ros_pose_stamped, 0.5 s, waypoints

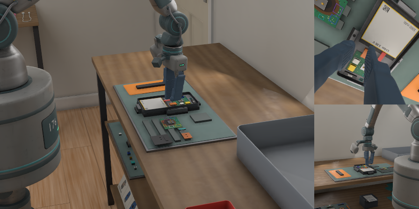R 498 248 62, -7 -1 -100, -54 84 3, 23. Base. Camera 574 -1356 706, -7 92 -39, 100 6 -4
pose: {position: {x: 0.4983, y: 0.2480, z: 0.0618}, orientation: {x: 0.281, y: -0.959, z: -0.005, w: 0.034}}
gripper: {position: 0.0229}
base: {forward: 0.0000, left: 0.0000, turn_left: 0.000}

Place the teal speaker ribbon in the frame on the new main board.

pose: {position: {x: 0.5184, y: 0.1528, z: 0.0608}, orientation: {x: 0.587, y: -0.799, z: 0.020, w: 0.128}}
base: {forward: 0.0000, left: 0.0001, turn_left: 0.000}
